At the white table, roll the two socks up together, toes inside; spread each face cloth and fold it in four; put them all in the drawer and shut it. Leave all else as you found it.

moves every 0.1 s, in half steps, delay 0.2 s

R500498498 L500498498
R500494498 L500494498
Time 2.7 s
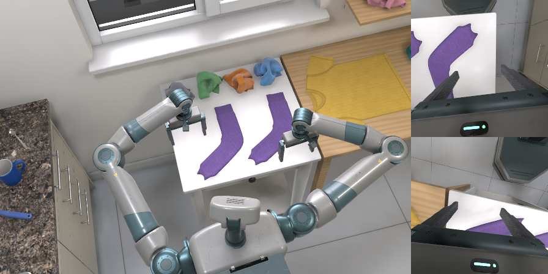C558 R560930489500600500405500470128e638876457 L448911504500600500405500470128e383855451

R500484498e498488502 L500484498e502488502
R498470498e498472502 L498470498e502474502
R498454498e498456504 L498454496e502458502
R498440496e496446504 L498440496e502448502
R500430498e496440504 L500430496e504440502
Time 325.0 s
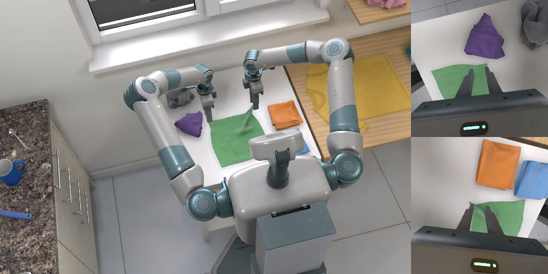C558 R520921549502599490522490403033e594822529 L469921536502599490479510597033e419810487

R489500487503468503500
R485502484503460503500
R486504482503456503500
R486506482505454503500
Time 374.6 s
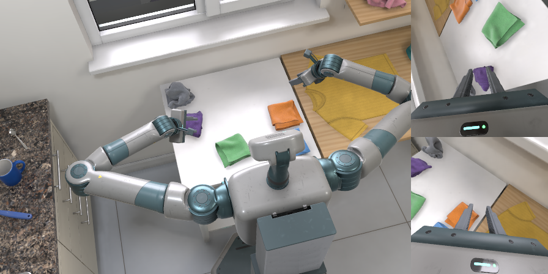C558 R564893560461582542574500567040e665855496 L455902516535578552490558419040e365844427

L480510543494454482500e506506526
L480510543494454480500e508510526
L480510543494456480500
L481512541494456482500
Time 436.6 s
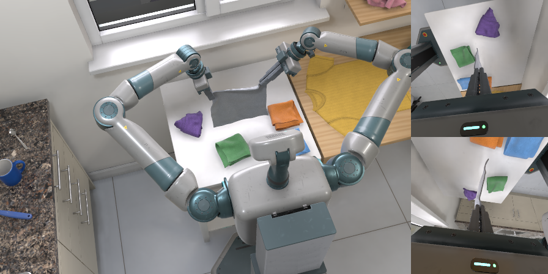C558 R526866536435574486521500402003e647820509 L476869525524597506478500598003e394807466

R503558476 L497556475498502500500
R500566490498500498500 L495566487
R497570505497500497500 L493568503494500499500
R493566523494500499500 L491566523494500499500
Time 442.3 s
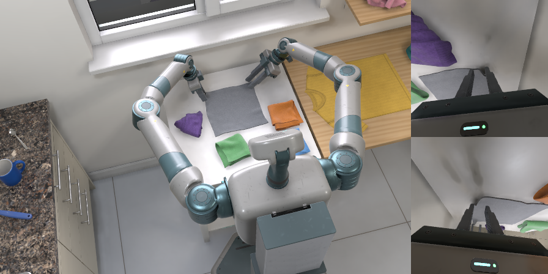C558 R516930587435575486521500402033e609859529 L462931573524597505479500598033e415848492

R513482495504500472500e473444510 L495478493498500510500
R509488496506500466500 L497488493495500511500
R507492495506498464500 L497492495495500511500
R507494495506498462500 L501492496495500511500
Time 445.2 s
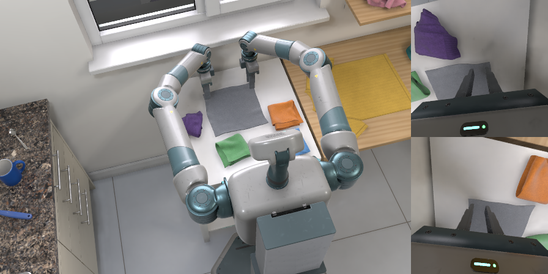C558 R518929585502600493522493403033e576836531 L467929573502600493479507597033e432842500

R494526527 L494526525
R495524521 L495524521
R497524514 L497522514
R499518504 L499520504
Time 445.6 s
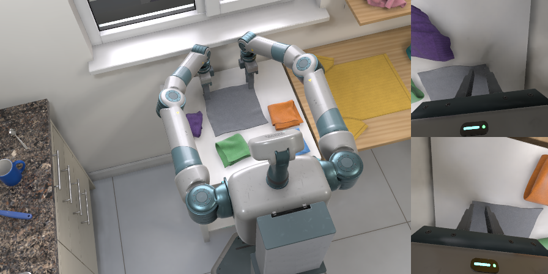C558 R517935589502600492523491403033e570843531 L466935577502600492479509597033e438848502

R502512500 L500512500
hold
hold
R500502498
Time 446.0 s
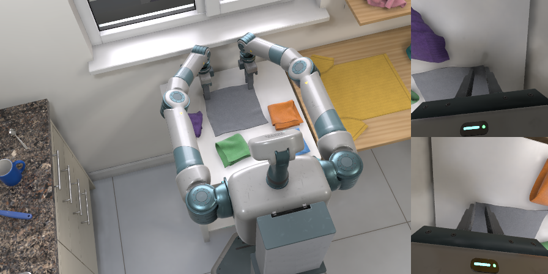C558 R517938590502600492523492403033e566847531 L466937578502600492479508597033e442851503

hold
hold
R501500496502500500495 L499504496500500500495
hold
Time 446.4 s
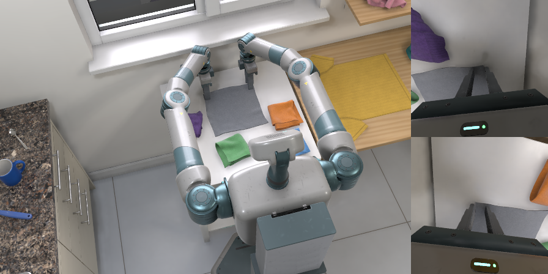C558 R517938591502600492523492403033e566848530 L466937578502600492479508597033e442851503

R501500496500500500495 L499504496500500502495
hold
R500502498500500500495 L499504496500500502495
hold
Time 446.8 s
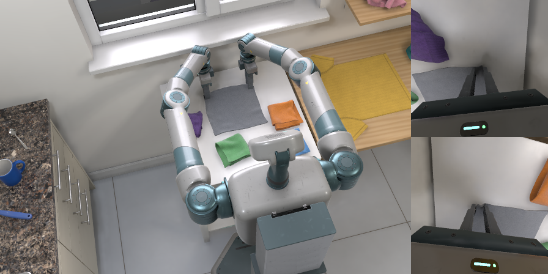C558 R517938590502600492523492403025e566847531 L466938578502600493479508597023e442851503

R500502498502500500495 L501504494498500500495
hold
R500502498500500500495 L501504494498500500496
hold
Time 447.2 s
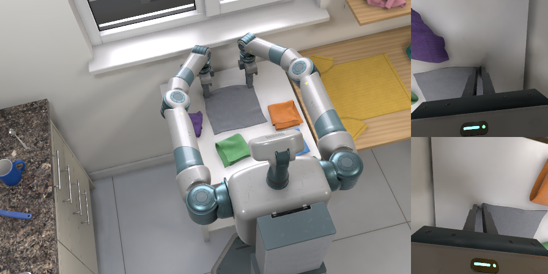C558 R517938590502600492523492403016e566848530 L466938578502600492478508597014e442851503

R500502498500500500497 L499504496500500500497
hold
R501502496502500500497 L499504496500500500497
hold
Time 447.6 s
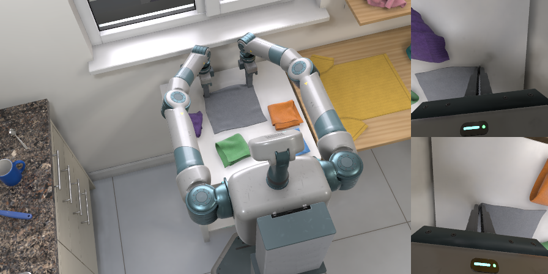C558 R517938591502600492523492403008e566848530 L466938578502600492479508597006e443851503

hold
hold
R503502497500500500497
L501504496500500500505
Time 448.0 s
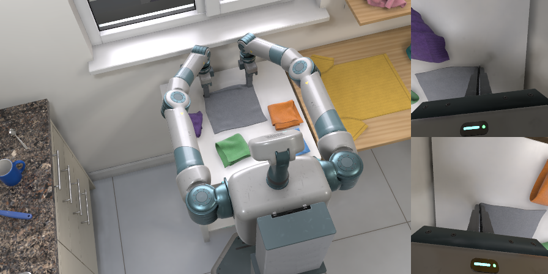C558 R517938590502600493523492403004e566847531 L466938578502600492479508597004e442851503

hold
R500502498500500500505
hold
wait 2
R503498497502500500500 L499500494504500501500
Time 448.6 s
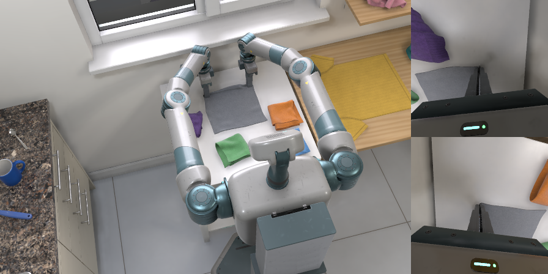C558 R517938590502600492523492403004e566848531 L466938578502600492478508597005e442851503

R504492493504500501500 L500494492506500501500
R505482487510500502500 L501484486510500502500
R507470479514500503500 L503470478514500503500
R508454467516500504500 L508454467514502503500
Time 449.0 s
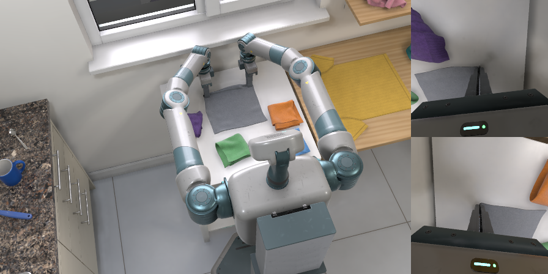C558 R517937590502600493523493403004e567847531 L466937578502600493478507597005e441850503

R510444457514500503500 L510444457514502503500
R511440449512500503500 L513440450512504503500
R514442448510500502500 L512442445510504502500
R514444446509498504500 L513444443510506502500
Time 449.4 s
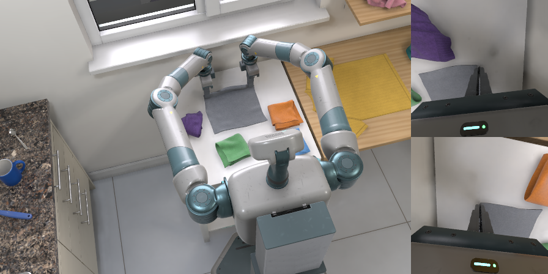C558 R518932586501600501523501403003e578836532 L467932574500600501479499598005e430842499

R515446442510498502500 L513448441510506502500
R516456438510498502500 L516456438510506502500
R517466432510498502500e540446486 L517468432510506502500
R518486428510496502500 L516486428509508504500
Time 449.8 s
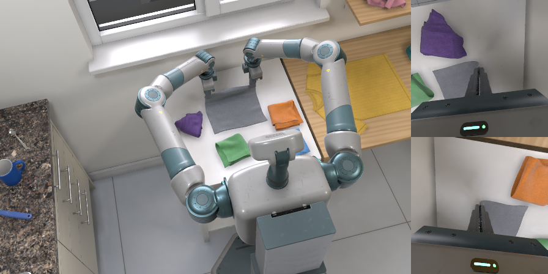C558 R520923578499600508524508403003e588825530 L469923566498600507482492598005e421833494

R519500426510496502500 L517500426509508504500
R519514426512496503500 L518514428511508505500e479482483
R520522431512498503500 L518522430511508505500
R519534435512498503500e529514500 L517534434511506505500
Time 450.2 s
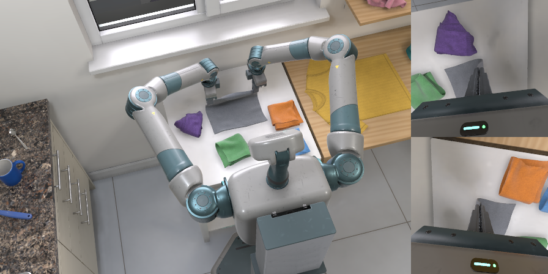C558 R523919567498599514525514404003e595816528 L471919555497599514486486598005e414826490

R516542440512498503500e531546509 L514540440511506505500
R511544449510498502500e536568514 L511542449509506504500
R508540457508498502500e549612517 L509538459507504504500
R508532465506498501500e562652514 L510532465506504501500e489546502
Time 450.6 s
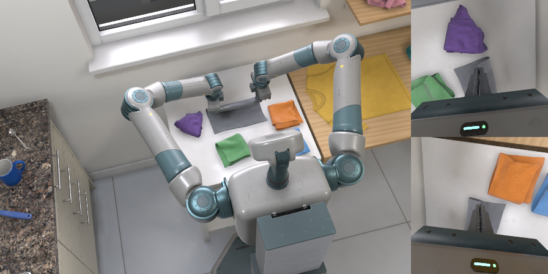C558 R525924557496598521526521406003e600815527 L474924544495598521490479597005e412825488

R509530467506498501500e568674507 L510532465506502501500e474590496
R511530472508500502500e556668498 L510532465506502501500e458630486
R510526474e539640492 L505528470506502501500e463628483
R507520479506502499500e525598491 L501520478506500501500e472600488
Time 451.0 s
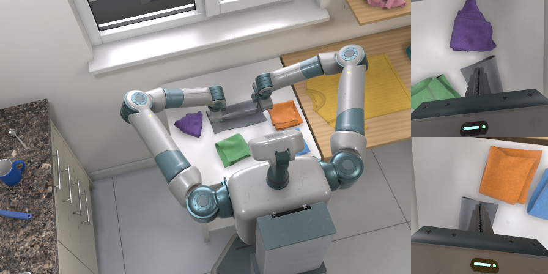C558 R526930550495597524528524407003e610836529 L475930538494597524493475597005e410831487

R505512485e512562492 L499510485e485562493
hold
R501502496502500500500 L501502496
L500500498
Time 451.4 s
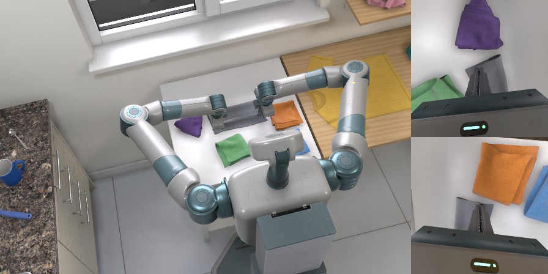C558 R528934547495596527527528408003e615854528 L476934534493596527493473596005e405848485

R500498498
hold
R500498498500500500537 L500498498500500500535
R500498498
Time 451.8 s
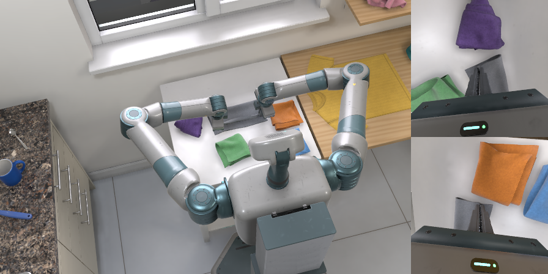C558 R528935546495596528527528408003e615856528 L476935534493596527493472596005e404850485

hold
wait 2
R501496496 L501496496
R501494496 L501494494
R501492494 L501492494
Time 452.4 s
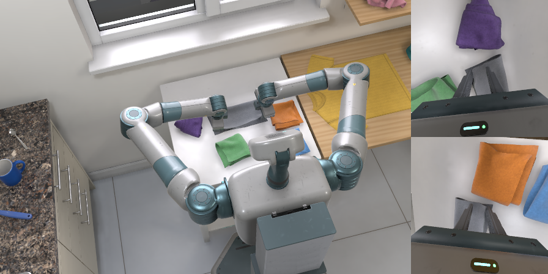C558 R528935546495596528527528408040e615856528 L476935534493596527493472596040e404850485

R501492494 L501492494
Le502508500
R501494496 L501494496
hold
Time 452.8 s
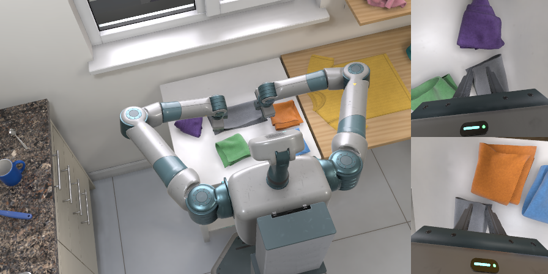C558 R528934546495596528527528408040e615855528 L476934533493596527493472596040e404849485

hold
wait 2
R500492498e498506500 L501492496
R501482496e498504500 L501484494
R502464490e500494500 L502466492
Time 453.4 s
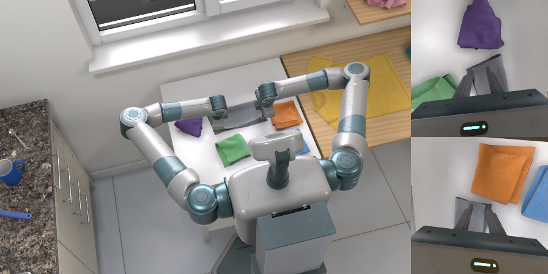C558 R528933546495596528527528408040e616855528 L476933533493596527493472596040e404850484

R501448488500498500500e502486500 L501450488500502500500e493482494
R499438487499492496500 L497432487500504500500
R492440488497484493500 L489424487500508498500
R486452491496474489500 L478428489499514496500
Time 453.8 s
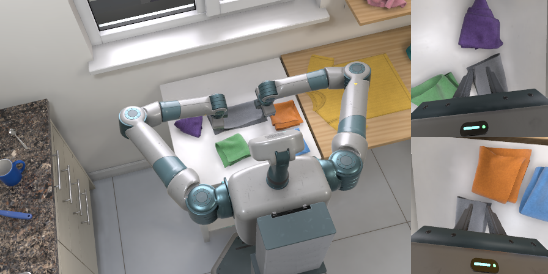C558 R528929545495596528527528408040e616854528 L477930532493596527493472596040e403848484

R475464492495466487500 L463436492499518496500
R464474494493460484500 L450446493497520493500
R456480496493458484500 L440452493497520493500
R449484497493458484500 L432458491497520493500
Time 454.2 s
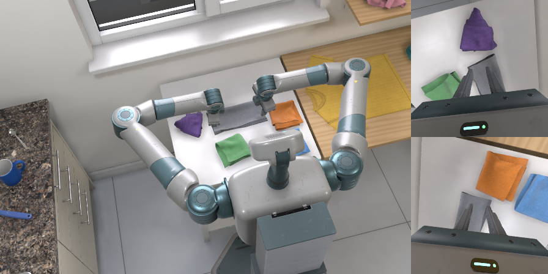C558 R526921543496597525539525411040e614849529 L474918531496596527499473596040e398842480

R448486496493460484500 L429462488497522493500e440486431
R446490496493460484500 L427466488497522493500e444484430
R443492497493460484500 L429468488499522494500e448490431
R446494496493458486500 L433472487499520496500e451498434
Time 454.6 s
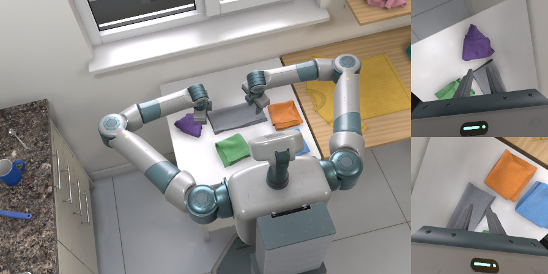C558 R519918543499598521561517422040e604846531 L463911529503597526509474596040e388839469

R445494498492458488500 L438472486503522497500e459498437
R448498496492458488500 L441474487504522501500
R448500494492460490500 L445474488507524504500
R448502494490460490500 L448474486509524504500
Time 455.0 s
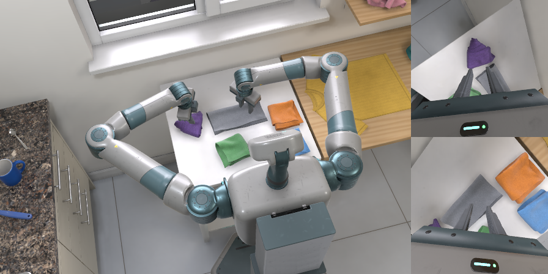C558 R510917543504598517578508438040e592844532 L452907528509596525520474594040e379838458

R448502494490458491500 L450474487511524505500
R448504494490458490500 L450476487511524505500
R446506494490458490500 L451476489511524507500
R446510494490458490500 L451478489511524507500
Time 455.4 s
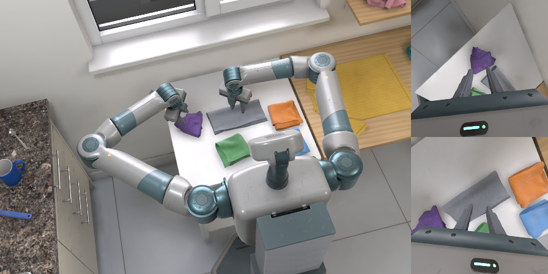C558 R501918542507599512591499457040e581844532 L443903526511595528533470590040e374837448

R444512493490458491500 L451480489511524507500
R444512493490458491500 L454482487511524505500
R442514493490458491500 L454482486511524505500
R442516495492458490500 L456484486511522505500
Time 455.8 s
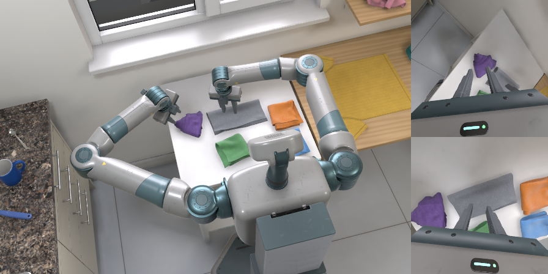C558 R492919542510599508598492481040e570845531 L434899524512594532546466582040e370838439

R442518495492460490500 L456486486511522505500
R448516494492464492500 L462490487509520504500
R456514494493470494500 L469492491509518504500
R468510495495478497500 L479494493507512504500
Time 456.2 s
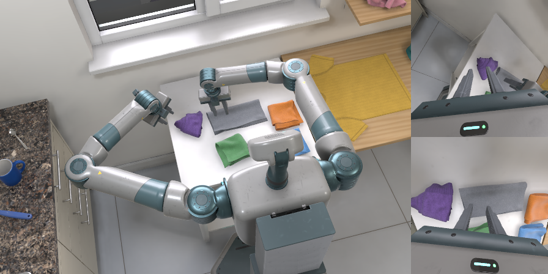C558 R482922541514599505599485505040e557847528 L427897522515592536557462573040e366839430

R480506498498486498500 L489494495503508503500
L495496497
R496500499500496500500 L498496498500502500500
hold
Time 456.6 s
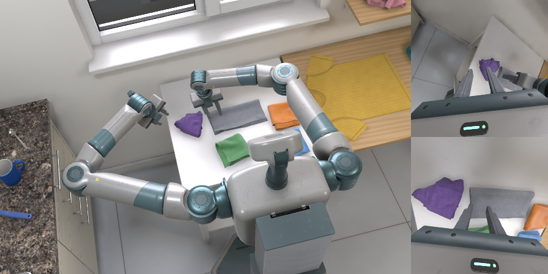C558 R475924541517598503597483519040e548848525 L422896521516591539564460566040e365840424

hold
hold
hold
hold
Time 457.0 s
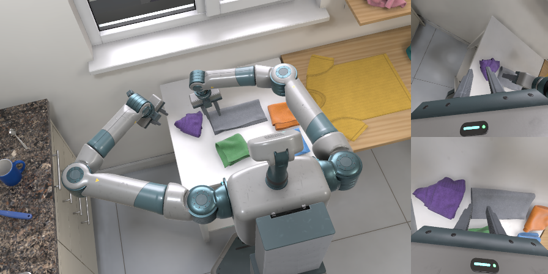C558 R474925541517598504596483521040e547848525 L421896521517591539564460566040e365840424

R504498499 L504498499
R506498499 L506498499
hold
hold
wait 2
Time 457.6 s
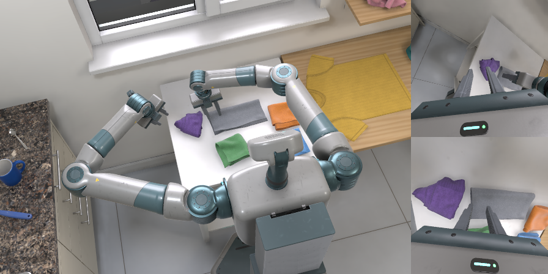C558 R475925541517598504596483521040e548848525 L422896521517591539564460566040e365840424

R501504496500502500500
R499512496
R497528493500506500500
R495542493500508500500
R495554493500508500500
R497556495
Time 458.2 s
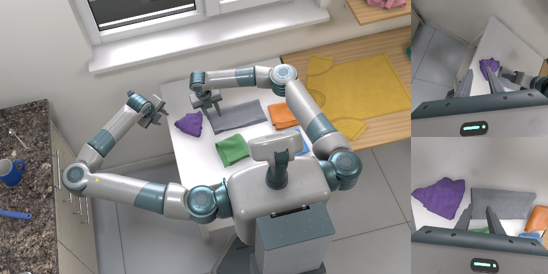C558 R475927540517598503596483520040e547850525 L422896521516591539564460566040e365840424

R501546496502504500500
R503532497
R502516498
hold
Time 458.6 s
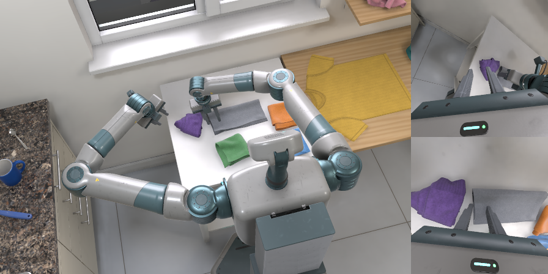C558 R474935540518598503597482516040e545855524 L422896521516591539564460566040e365840424

hold
hold
R502504498500500500495
hold
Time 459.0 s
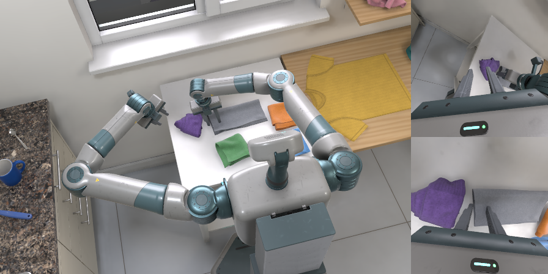C558 R474937540517598503597482515040e545856524 L422896521516591539564460566040e365840424

R502504498500500500495
hold
R503502497498500500495
hold
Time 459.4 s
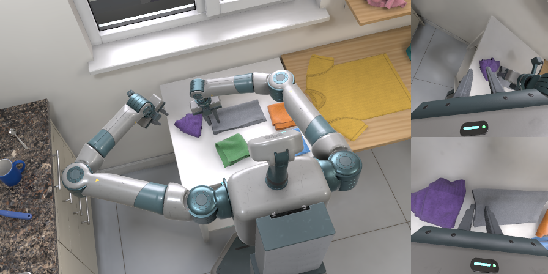C558 R474937540517598503597483515030e545856524 L422896521517591539564460566040e365840424

R503502497500500500495
hold
R504502499500498500495
hold
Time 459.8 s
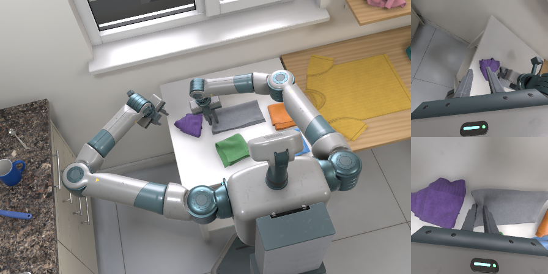C558 R474937540517598503597483515021e545856524 L422896521516591539564460566040e365840424

R502502498498500500495
hold
R502502498500500500496
hold
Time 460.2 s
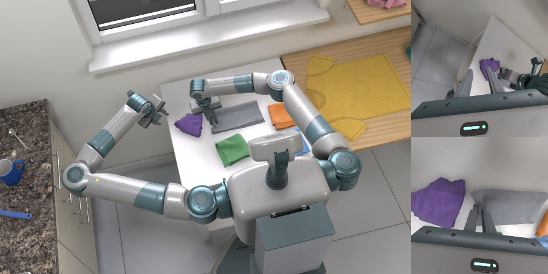C558 R474937540517598503597482516014e545856524 L422896521516591539564460566040e365840424

R502502498500500500496
hold
hold
R502500498500500502500
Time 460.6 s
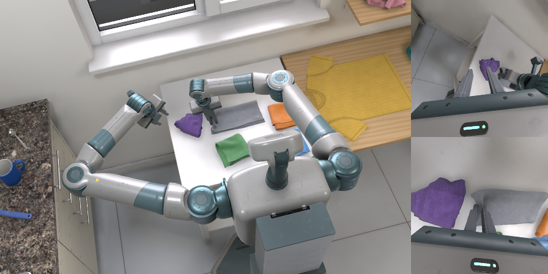C558 R474937540518598503597482516013e545856524 L422896521516591539564460566040e365840424

hold
hold
hold
hold
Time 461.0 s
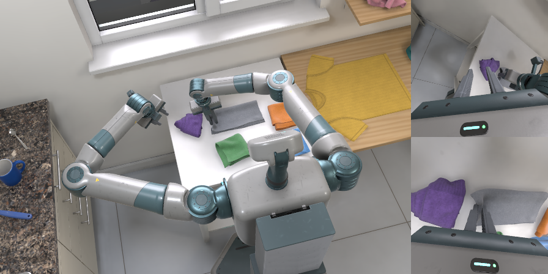C558 R474937540517598503597482516012e545856524 L422896521517591539564460566040e365840424

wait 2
R503496497
R503488497500498502500
R506474499499498506500
R510458500498498510505
R520440502497498514500
